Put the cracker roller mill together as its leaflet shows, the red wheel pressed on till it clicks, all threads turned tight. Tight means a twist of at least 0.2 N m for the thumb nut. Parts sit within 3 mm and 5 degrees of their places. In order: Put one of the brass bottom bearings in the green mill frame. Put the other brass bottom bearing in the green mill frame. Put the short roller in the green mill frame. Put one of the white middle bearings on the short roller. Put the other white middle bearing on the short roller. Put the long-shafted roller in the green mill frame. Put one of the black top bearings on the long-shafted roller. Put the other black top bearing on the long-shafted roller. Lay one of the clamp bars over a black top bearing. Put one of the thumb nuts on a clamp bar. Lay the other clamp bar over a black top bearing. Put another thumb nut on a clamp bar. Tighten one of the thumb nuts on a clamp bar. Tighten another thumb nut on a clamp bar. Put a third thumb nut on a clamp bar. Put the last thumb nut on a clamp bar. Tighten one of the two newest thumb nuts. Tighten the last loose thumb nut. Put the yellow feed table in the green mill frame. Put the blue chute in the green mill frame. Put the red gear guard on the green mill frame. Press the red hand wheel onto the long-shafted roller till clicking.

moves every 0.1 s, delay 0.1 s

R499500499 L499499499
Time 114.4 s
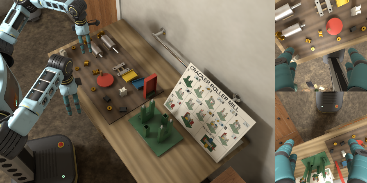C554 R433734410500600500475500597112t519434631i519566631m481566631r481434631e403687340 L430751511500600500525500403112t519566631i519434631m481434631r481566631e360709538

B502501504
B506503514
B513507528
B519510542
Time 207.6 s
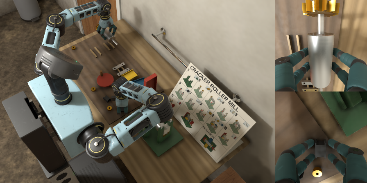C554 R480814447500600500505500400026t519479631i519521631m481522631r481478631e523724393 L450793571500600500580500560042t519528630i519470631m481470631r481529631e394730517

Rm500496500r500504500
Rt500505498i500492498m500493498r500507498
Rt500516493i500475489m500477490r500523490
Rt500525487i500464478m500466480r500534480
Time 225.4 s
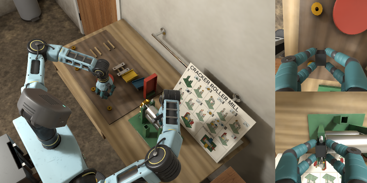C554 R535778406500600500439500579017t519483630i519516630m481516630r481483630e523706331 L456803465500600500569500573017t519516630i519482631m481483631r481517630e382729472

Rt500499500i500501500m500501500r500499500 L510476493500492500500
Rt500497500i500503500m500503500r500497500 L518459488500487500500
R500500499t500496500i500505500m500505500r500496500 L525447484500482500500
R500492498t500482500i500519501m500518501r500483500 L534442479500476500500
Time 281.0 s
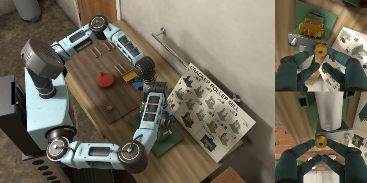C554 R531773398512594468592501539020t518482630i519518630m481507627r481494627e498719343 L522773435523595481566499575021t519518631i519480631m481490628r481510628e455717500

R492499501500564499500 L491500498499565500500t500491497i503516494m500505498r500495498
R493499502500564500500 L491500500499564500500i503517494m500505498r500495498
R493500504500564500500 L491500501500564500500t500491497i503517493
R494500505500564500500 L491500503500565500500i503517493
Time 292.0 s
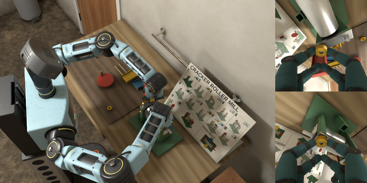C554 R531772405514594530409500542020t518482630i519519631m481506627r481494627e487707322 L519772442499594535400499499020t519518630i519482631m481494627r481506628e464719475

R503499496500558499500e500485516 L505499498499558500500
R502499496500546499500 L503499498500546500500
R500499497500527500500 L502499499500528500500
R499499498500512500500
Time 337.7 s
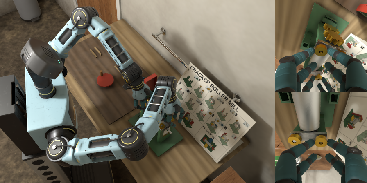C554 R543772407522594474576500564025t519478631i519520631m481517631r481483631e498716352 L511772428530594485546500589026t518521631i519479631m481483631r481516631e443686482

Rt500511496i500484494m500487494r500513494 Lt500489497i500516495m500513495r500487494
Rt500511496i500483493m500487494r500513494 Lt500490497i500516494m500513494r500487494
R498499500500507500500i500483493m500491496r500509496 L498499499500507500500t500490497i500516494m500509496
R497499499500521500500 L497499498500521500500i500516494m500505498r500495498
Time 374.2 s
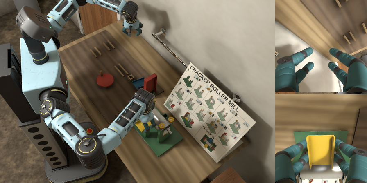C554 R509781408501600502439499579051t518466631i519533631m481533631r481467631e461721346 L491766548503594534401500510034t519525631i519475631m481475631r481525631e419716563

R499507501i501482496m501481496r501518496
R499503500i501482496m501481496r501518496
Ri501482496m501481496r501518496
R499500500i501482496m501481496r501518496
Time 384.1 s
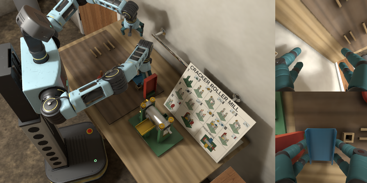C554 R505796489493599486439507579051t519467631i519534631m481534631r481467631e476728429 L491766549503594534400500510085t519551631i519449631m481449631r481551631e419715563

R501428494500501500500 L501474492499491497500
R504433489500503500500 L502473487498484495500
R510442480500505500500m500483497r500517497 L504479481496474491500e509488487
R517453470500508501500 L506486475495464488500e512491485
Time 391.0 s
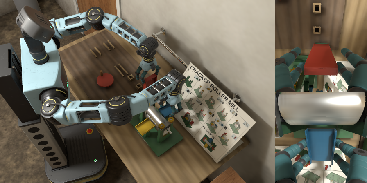C554 R540788432495599490438505578051t519467631i519534631m481534631r481467631e483721389 L513779479500600500579500562085t519551631i519449631m481457631r481543631e447719519

R498504500
hold
hold
hold
R498508500 L498488501
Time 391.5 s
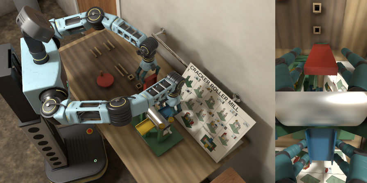C554 R540790432495599490438505578051t519467631i519534631m481534631r481467631e483722389 L513779479500600500579500562085t519551631i519449631m481457631r481543631e447719519

R498516501 L498475501e498488494
R498518501 L498458504500499500500
R498514500 L497446509500498500500
R498507500 L495439520500495500500
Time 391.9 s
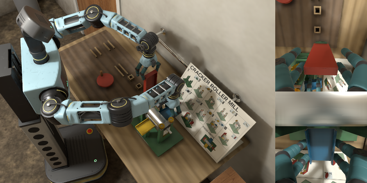C554 R540795432495599490438505578051t519467631i519534631m481534631r481467631e483724389 L513770479500600500578500562085t519551631i519449631m481457631r481543631e446715519

L494437531500493500500
L493438541500492500500
Rt499509499r501515498 L492440546500491500500
L491447549500490500500
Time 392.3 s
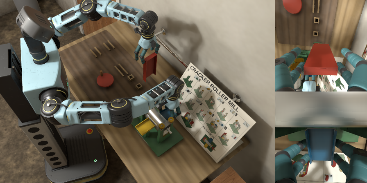C554 R539797432495599490438505579051t519467631i519534631m481534631r481467631e484725389 L511747490500600500573500569085t519551631i519449631m481457631r481543631e442706522

L491457550500489500500
L491473553500488501500
Rr500516497 L491487554501488501500
L492499547501490500500
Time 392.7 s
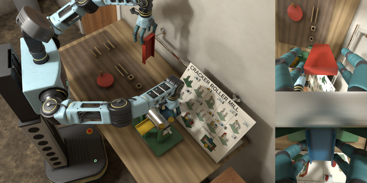C554 R539797432495599490438505578051t518466631i519534631m481534631r481466631e484725389 L508733508500600499563501578085t519551631i519449631m481457631r481543631e437701528

L493504536501492500500
L495504520
hold
L498500501
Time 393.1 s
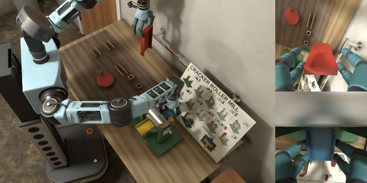C554 R539797432495599490438505578051t518466631i519534631m481534631r481466631e484725389 L506734520500600500556500583085t519551631i519449631m481457631r481543631e434701537

hold
hold
hold
hold
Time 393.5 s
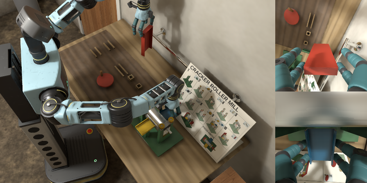C554 R539797432495599490438505578051t518466631i519534631m481534631r481466631e484725389 L506734520500600500555500583085t519551631i519449631m481457631r481543631e434701537

hold
R499500500t500505500i500492499m500491499r500508499
Rt500499500i500499500m500499500r500499500
Rt500498500i500502500m500502500r500498500
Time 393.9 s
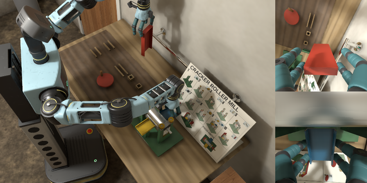C554 R540797432495599490438505578052t518466631i519534631m481534631r481466631e484725389 L506734520500600500556500583085t519551631i519449631m481457631r481543631e434701537

R498499500t500496500i500504500m500504500r500496500
Rt500490500i500511500m500511500r500490500
Rt500479500i500522500m500522500r500478500
Rt500481500
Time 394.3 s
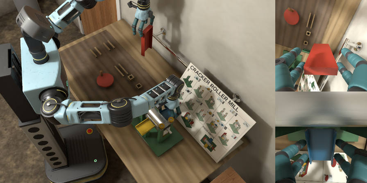C554 R539797432495599490438505578067t518458631i519541631m481541631r481459631e484725389 L506734520500600500556500583085t519551631i519449631m481457631r481543631e434701537

hold
Rr500495499
Rt500499500
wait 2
R499494500
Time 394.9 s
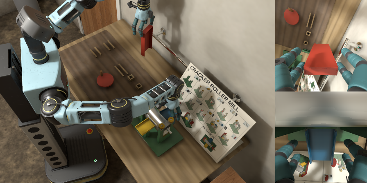C554 R539797432495599490438505578099t518442631i519557631m481557631r481443631e484725389 L506734520500600500556500583085t519551631i519449631m481457631r481543631e434701537

R499485500
R498472500
R498459499
R498450500
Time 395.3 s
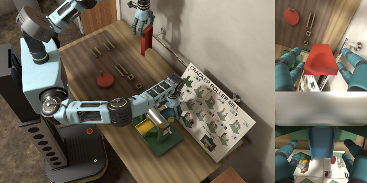C554 R540792432495599490438505578099t518442631i519557631m481557631r481442631e483723389 L506734520500600500556500583085t519551631i519449631m481457631r481543631e434701537

R498448500
R498453500
R499463500
R499475500
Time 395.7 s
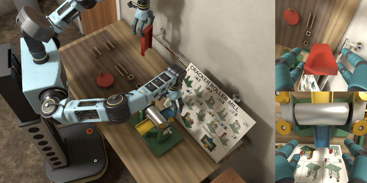C554 R539775432496599491438505579099t518442631i519557631m481557631r481442631e482716389 L506734520500600500555500583085t519551631i519449631m481457631r481543631e434701537

hold
hold
R498499500
hold
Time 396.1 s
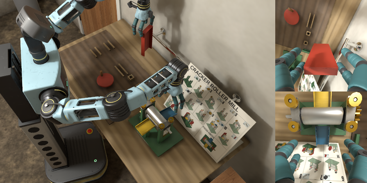C554 R540768432495599490438505578099t518442631i519557631m481557631r481442631e481714390 L506734520500600500556500583085t519551631i519449631m481457631r481543631e434701537

hold
R490496506501496501500t500499500i500502500m500502500r500498500e498495501
R480494514502490501500
R465492524503483502500
R454493533505478502500
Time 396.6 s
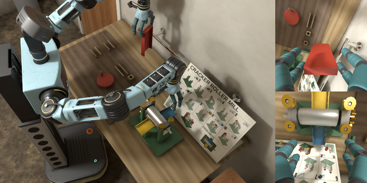C554 R535767435495600491432503574102t518441631i519559631m481559631r481441631e480713389 L506734520500600500556500583085t519551631i519449631m481457631r481543631e434701537

R446496540506474503500
R441501544507471503500
R439506545507470503500
R438512545507470503500
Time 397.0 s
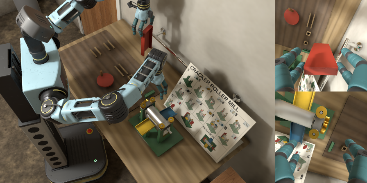C554 R516767449495600496412497548102t518441631i519559631m481559631r481440631e479710385 L506734520500600500555500583085t519551631i519449631m481457631r481543631e434701537

R439519544507470502500
R441526543507471502500
R442530542507472501500e506509520 L498499500
R443532542508472501500e506510525
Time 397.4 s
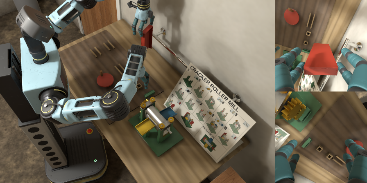C554 R494774464493600502401493513102t518441631i519559631m481559631r481440631e480711388 L506734520500600500556500583085t519551631i519449631m481457631r481543631e434701537

R443533542508472500500
R443534542508472500500
R444535541508473499500
R445536540508473499500
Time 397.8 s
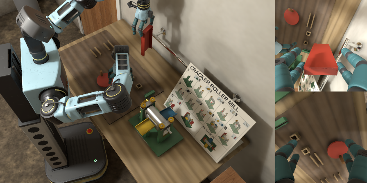C554 R474786479492599507403494478102t518441631i519559631m481559631r481440631e481714399 L506734520500600500556500583085t519551631i519449631m481457631r481543631e434701537

R448536537507475499500
R454535533506478499500
R464529526506483499500
R474522518505488499500
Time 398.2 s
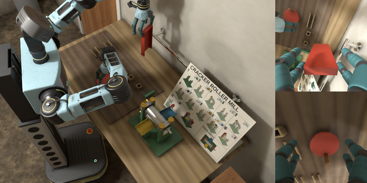C554 R456799492490599511414497449102t518441631i519559631m481559631r481440631e481721413 L506734520500600500556500583085t519551631i519449631m481457631r481543631e434701537

R485513510503493499500
hold
hold
hold
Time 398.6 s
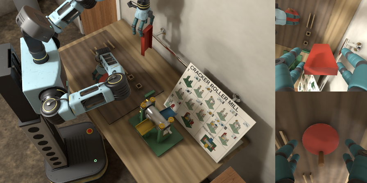C554 R451804495490599514418500442102t518441631i519559631m481559631r481440631e480725419 L506734520500600500556500583085t519551631i519449631m481457631r481543631e434701537

hold
hold
hold
R500500498
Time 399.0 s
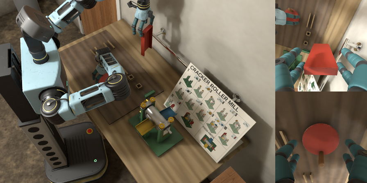C554 R451804495490599514418500442102t518441631i519559631m481559631r481440631e480725419 L506734520500600500556500583085t519551631i519449631m481457631r481543631e434701537

hold
hold
hold
R499507499500499500500
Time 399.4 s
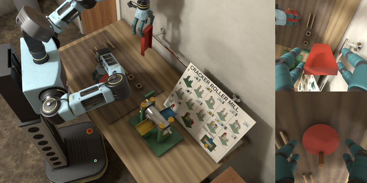C554 R451804495490599514418500442102t518441631i519559631m481559631r481440631e480725419 L506734520500600500555500583085t519551631i519449631m481457631r481543631e434701537

R499516500
R499522500501499500500
R500522500501499500500
R499519499
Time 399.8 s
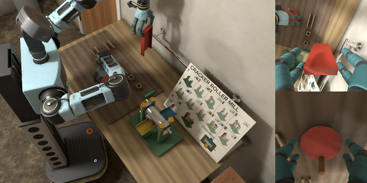C554 R451810495490598514419500441102t518441631i519559631m481559631r481440631e480727420 L506734520500600500556500583085t519551631i519449631m481457631r481543631e434701537

R499514499
R499508499
hold
hold
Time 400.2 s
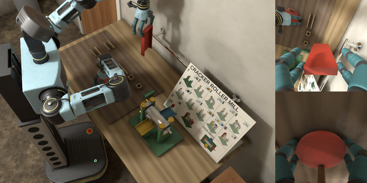C554 R451815495489598514419500441102t518441631i519559631m481559631r481440631e480730421 L506734520500600500556500583085t519551631i519449631m481457631r481543631e434701537

hold
Rt500511500i500489500m500489500r500512500
Rt500508502i500487503m500487503r500514503
Rt500502500i500497500m500497500r500504500
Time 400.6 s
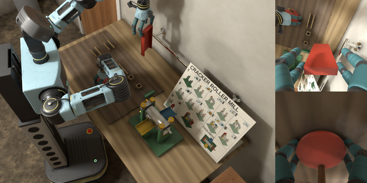C554 R451815495489598514419500441092t518446632i519555631m481555631r481446631e480730421 L506734520500600500555500583085t519551631i519449631m481457631r481543631e434701537

Rt500504500i500494501m500493501r500508501
Rt500520499i500471499m500470499r500530499
Rt500533497i500451492m500450492r500550492
R499492499t500536496i500445488m500444488r500557487
R499479499t500534496i500447488m500444488
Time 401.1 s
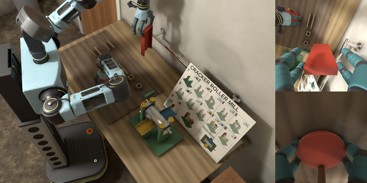C554 R451815495489598514419500441083t519451631i519550632m481552632r481449631e480730421 L506734520500600500555500583085t519551631i519449631m481457631r481543631e434701537

R499459499t500532497i500449490m500447490r500553489
R499440499t499530497i500452491m500450491r500551490
R499427499t499528498i500454492m500452492r500548492
R499422499t499527498i500456493m500454493r500546493e495465488
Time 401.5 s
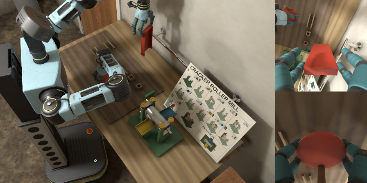C554 R451802495490598515419500441081t520452631i519549632m481551632r481449631e480724418 L506734520500600500556500583085t519551631i519449631m481457631r481543631e434701537

R499430499t499526499i500458494m500456494r500545494
R499444499t499525499i500459495m500457495r500544494
R499463499r500543495
R499480499i501460495
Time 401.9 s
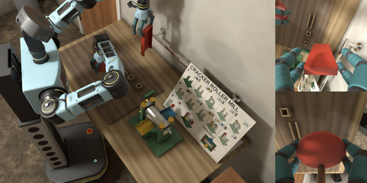C554 R451777495490598515419501441082t519451631i519549632m481551632r481449631e478713414 L506734520500600500555500583085t519551631i519449631m481457631r481543631e434701537

hold
hold
hold
hold
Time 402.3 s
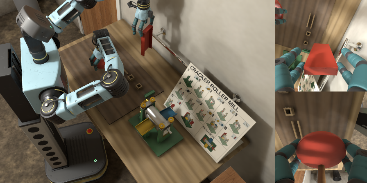C554 R451773495490598514419500441082t519451631i519550632m481551632r481449631e478711414 L506734520500600500556500583085t519551631i519449631m481457631r481543631e434701537

B502494500
B506483500
B510471500
B514461500
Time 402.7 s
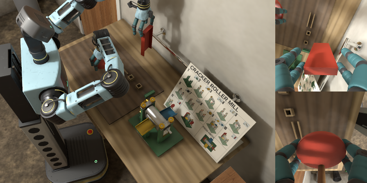C554 R452773494490599514419500441082t519451631i519550632m481551632r481449631e480711411 L507734519500600500555500583085t519551631i519449631m481457631r481543631e436701534

Ri501460495m501458495r501543495 B518453500
B520446500
Ri501460495m501458495r501543495 B521441501
Ri501460495m501458495r501543495 B521440501
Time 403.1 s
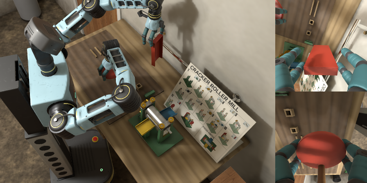C554 R466773476489598514419500441082t519451631i519550632m481551632r481449631e492712394 L520735501500600500556500583085t519551631i519449631m481457631r481543631e449701517

Ri501460495m501458495r501543495 B521441500
Ri502460495m502458495r501543495 B520444500
Ri502460495m502458495r502543495 B519449500
Ri502460495m502458495r502543495 B516457500
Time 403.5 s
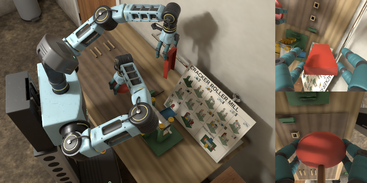C554 R482773454489598514419500441082t519451631i519550632m481551632r481449631e508711373 L536734479500600500555500583085t519551631i519449631m481457631r481543631e464701496

Ri502460495m502458495r502543495 B512467500
Ri502460495m502458495r502543495 B508478500
Ri502460495m502458495r502543495 B504490500
Rt498525499i502460495m502458495r502543495
